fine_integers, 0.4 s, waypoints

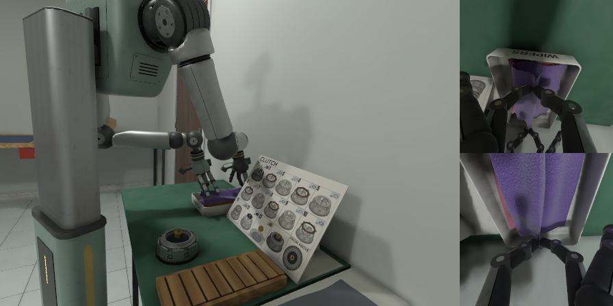R 577 -150 86, 21 -18 -96, 47 88 -7, 0, tips 0 -5 142, 23 102 129, 0 13 146, -23 102 129. L 404 -48 85, 18 -16 -97, 44 90 -6, 0, tips 0 4 142, 23 -102 129, 0 -13 146, -23 -102 130. Base. Camera -353 -710 458, 80 57 -19, 59 -81 7
57675,-15008,8594,6853,28050,-1873,0,0,-468,14210,2303,10217,12935,0,1281,14584,-2303,10247,12935,40367,-4779,8545,6471,28495,-1662,0,0,424,14218,2303,-10213,12943,0,-1339,14633,-2303,-10159,13016,0,0,0

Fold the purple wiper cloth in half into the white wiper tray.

58107,-14235,8144,7016,28001,-1616,0,0,-86,14027,2303,10293,12962,0,817,14441,-2303,10191,12907,40751,-3946,8222,6473,28493,-1669,0,0,224,14143,2303,-10203,13037,0,-824,14503,-2303,-10264,12921,-19,7,-1
